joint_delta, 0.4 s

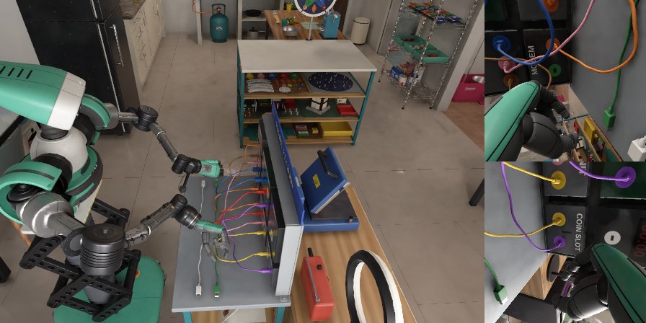R joints 101 42 -119 111 26 -84 53, 545 -231 910, 22 -73 -65, 96 29 0, 13, tips 15 27 125, 15 66 125, 6 43 74, -10 40 67, -22 39 60. L joints 57 48 -77 111 1 -87 32, 529 252 865, 22 74 -64, -96 28 0, 13, tips 15 -27 125, 15 -66 126, 6 -43 74, -10 -40 66, -21 -39 60. Torso joints 262. Base. Camera 566 -889 1840, 5 78 -62, 100 -6 2

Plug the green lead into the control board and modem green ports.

R408459492394503451595500t500500500i500500500m500500499r500500500l500500500 L483406506384487408567501t500500500i500500500m500500500r500500500l500500500 T501 B500500500
